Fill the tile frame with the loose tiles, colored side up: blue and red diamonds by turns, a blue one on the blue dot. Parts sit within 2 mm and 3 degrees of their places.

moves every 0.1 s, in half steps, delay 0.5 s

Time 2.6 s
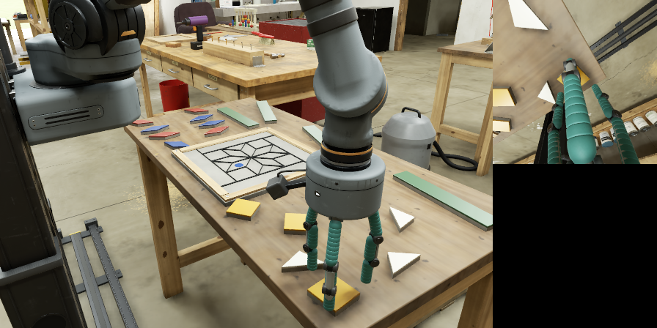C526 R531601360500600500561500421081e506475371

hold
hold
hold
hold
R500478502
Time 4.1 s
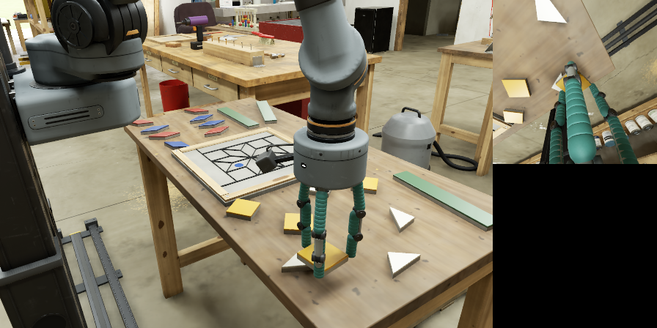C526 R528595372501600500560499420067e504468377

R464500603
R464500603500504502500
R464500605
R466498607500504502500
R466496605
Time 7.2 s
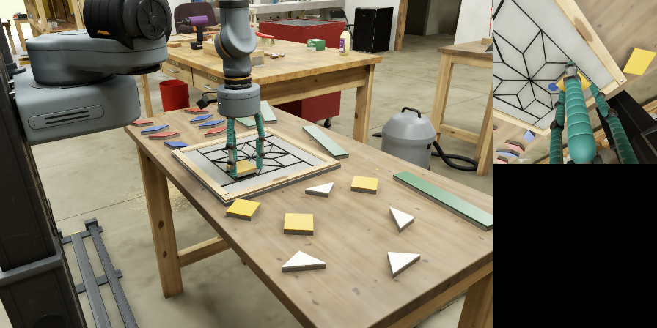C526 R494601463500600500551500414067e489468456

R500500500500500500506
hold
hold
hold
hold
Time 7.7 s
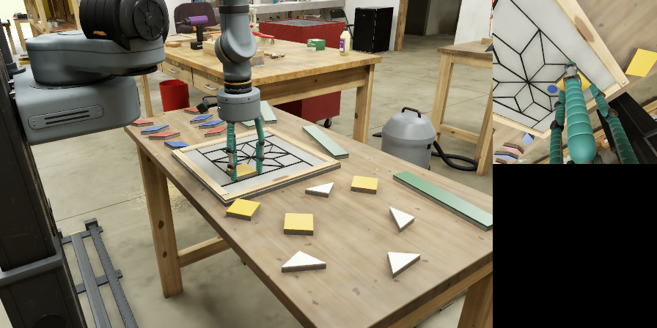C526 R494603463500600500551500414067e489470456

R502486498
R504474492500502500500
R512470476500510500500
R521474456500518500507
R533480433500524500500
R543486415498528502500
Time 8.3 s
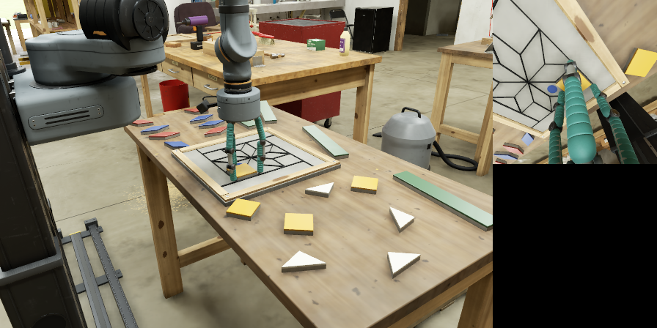C526 R494603463500600500551500414073e489470456

R547492407498530500500
R549498405500530500500
R549502403500530500500
R546502399500530498500e547500421
R547506405500530498500e551502433
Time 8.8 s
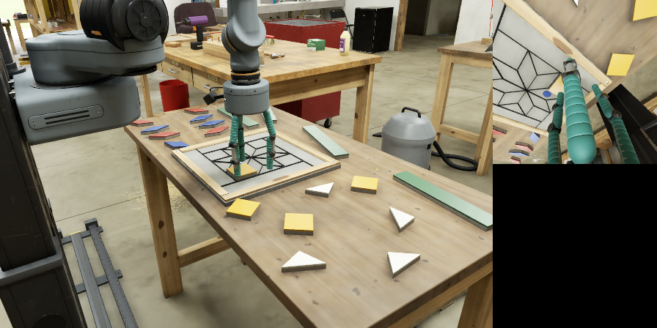C526 R500595452500600500538500408080e492464447

R545512413498530500500
R537518423498528500500
R527520436500524498500
R521522456500520498500
R514522474498514498500
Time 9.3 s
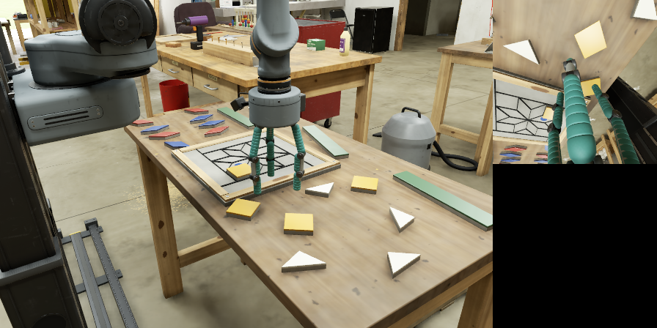C526 R514594426500600500511500401080e503462424

R506516488
R502510498
Re514502506
R500500500500500500500
hold
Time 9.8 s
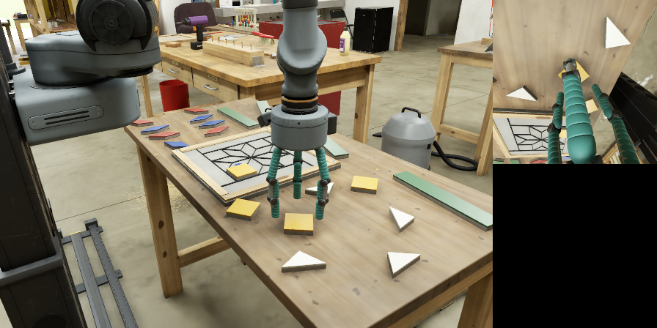C526 R523599409500600500488500401080e511466408

hold
R500510496
R498518494
R498522496
R500520498500500500483
R502512500
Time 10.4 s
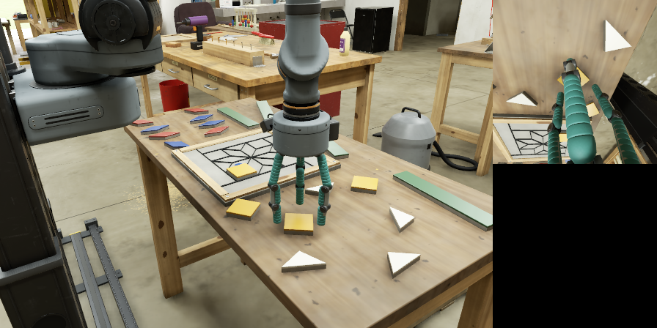C526 R523601408500600500486500401080e513468407

R500506500
hold
hold
hold
hold
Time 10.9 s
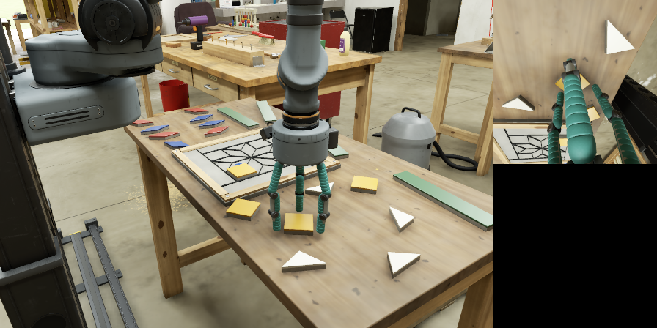C526 R523605407500600500486500401080e516472407

R498478502
R496458508500498500500
R486450524500494500500
R477454544500488500500
R465466567500484500500
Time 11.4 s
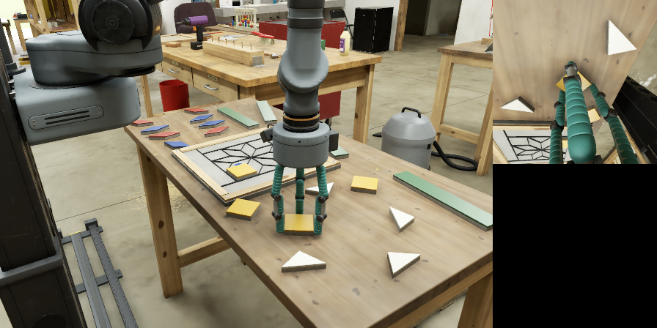C526 R523606407500600500486500401067e516473407

R457480583500480502500
R451490593500480502500
R450494599500480502500
R448496601500480500500
R448498599502480500500
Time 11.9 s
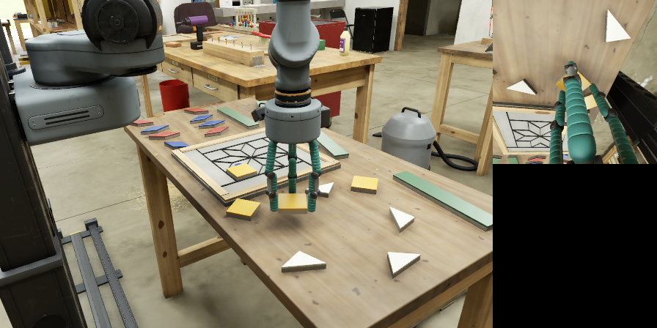C526 R519595414501600500493500400067e510464411

R447500597502480502500
R448500599502480502500
R446500599500480500500
R448500599502478500500
R448500599502478502500
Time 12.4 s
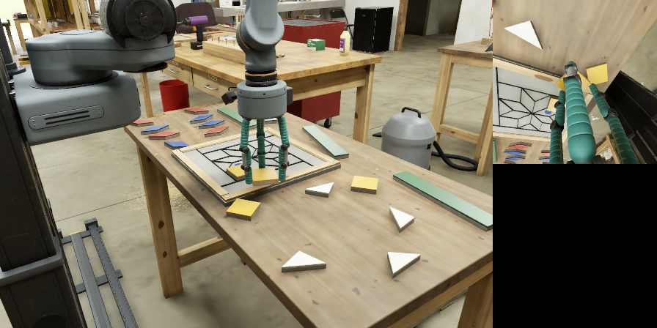C526 R505593439501600499511499401067e505460436

R450500599502480502500
R451500595500480500500
R453502591500480500500
R459506579502482500500
R469508562502484500500
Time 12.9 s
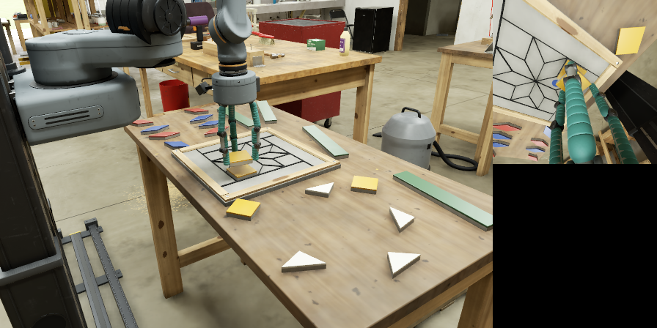C526 R491593466501600500530500405067e492460463

R479508542502486500500
R486510526500490500500
R494510514e494512492
R500510504e498514480
R502508498e500512484
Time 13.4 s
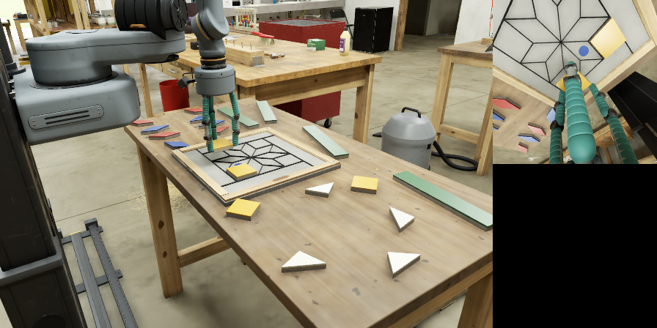C526 R478594489501600500546500411067e477461482

R502506500
hold
R500500502500500500500
hold
hold
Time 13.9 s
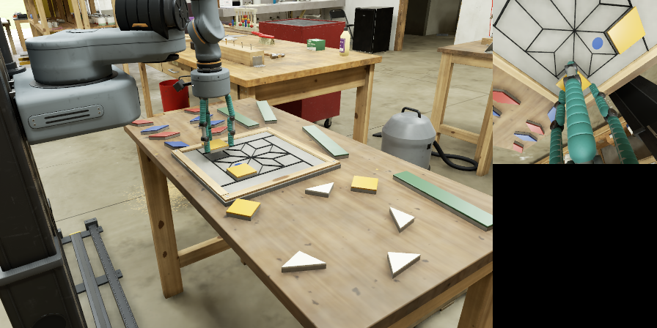C526 R475597494500600500552500414067e473464486

hold
R500502500500502500500
R500506500
R500508500
R500508500
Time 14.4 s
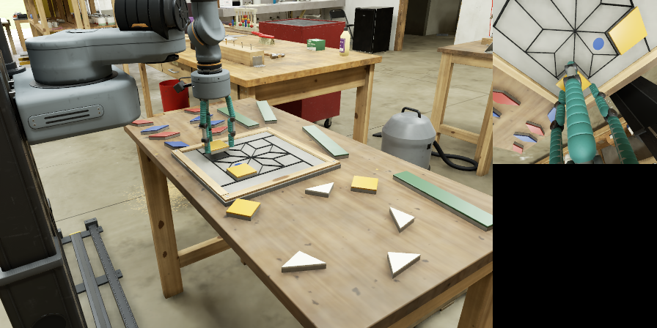C526 R475598494500600500552500414067e473465486

R500508500
R500506502
R500506500
R500508500
R500510500
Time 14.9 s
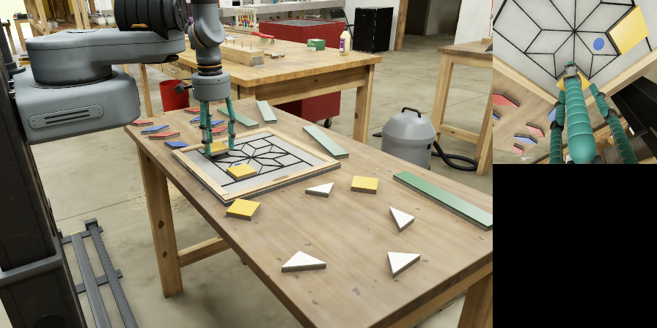C526 R475599494500600500551500414067e473466486

R500508500
R500504500
R500502500500500500510
R500500500500500500506
hold
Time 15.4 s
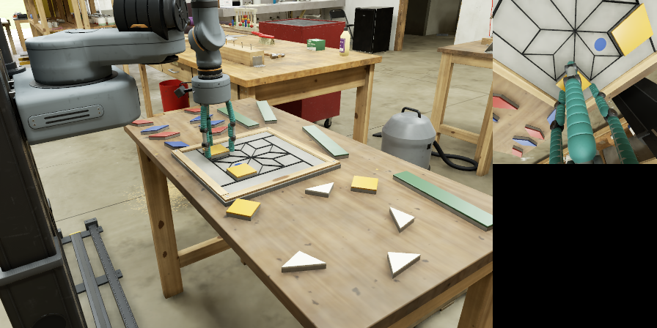C526 R475601494500600500551500414067e473469486

hold
hold
hold
R500486498500502500500
R502474492500504502500
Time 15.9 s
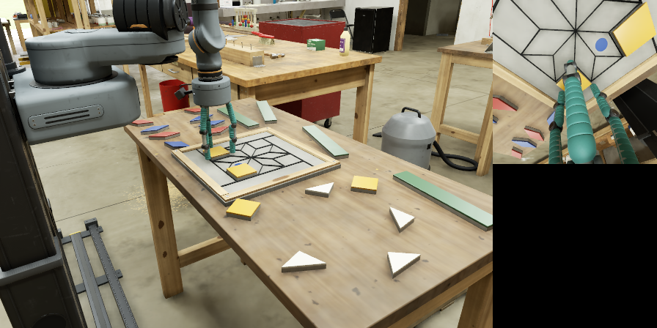C526 R475602494500600500551500414073e473470486

R508470474500512502500
R513474450500520500507
R517480428500528500500
R521488412500534500500
R524494400500536500500
R526496396500536500500
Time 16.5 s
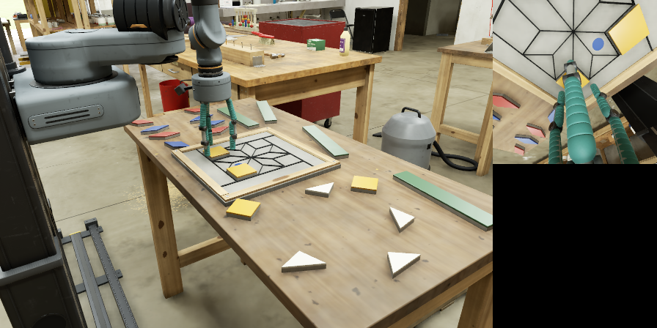C526 R476599493500600500549500413073e474467484

R526498394500536500500
R526500394498534502500
R526502394498534502500
R528502394498536500500
R526504394500536500500
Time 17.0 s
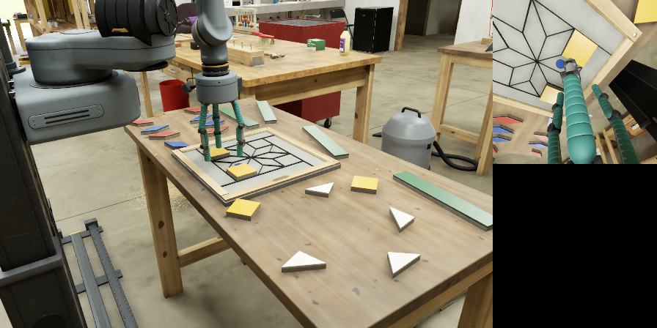C526 R481595471500600501522501402080e477463465

R522508402500536500500
R519514416498534500500
R517518434498530500500
R513520454498522500500
R506520470498514498500
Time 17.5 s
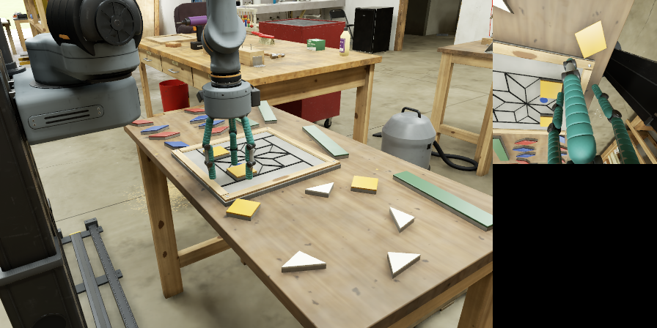C526 R489595443500600500489500401080e483462438

R502516484500508498500
R502510496
R500504500
hold
hold
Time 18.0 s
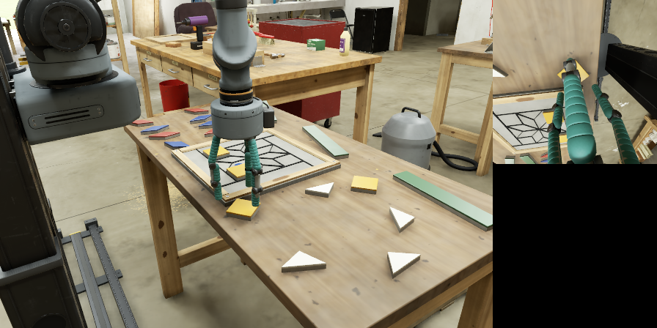C526 R494599424499600500463500407080e486466419

R500510500
R498520500
R500522500
R500518500498498500483
R500512500
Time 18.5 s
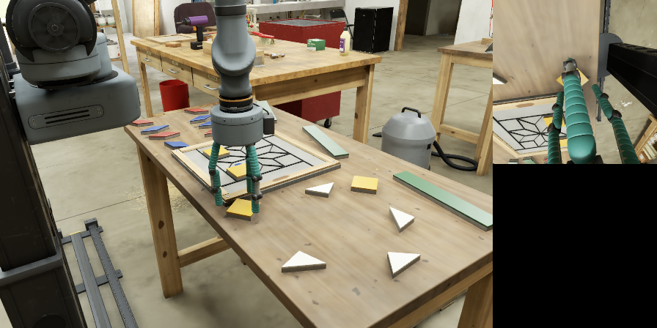C526 R494601423500600501461500408080e486469418

R500506500500500500500
hold
hold
hold
hold
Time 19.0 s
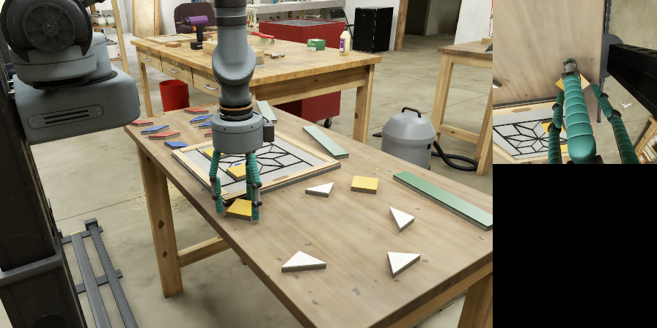C526 R494605423500600500462500407076e487473419

R500478504
R500458508500498500500
R504452526500490500500
R509456546500484502500
R509468568500478502500
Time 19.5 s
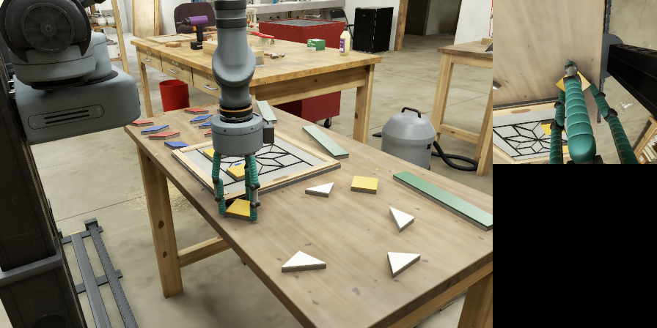C526 R494606423500600500462500408067e486473419

R513480586500474500500
R513490594498472500500
R516494600500472500500
R516498604500472500500
R516498602500472498500
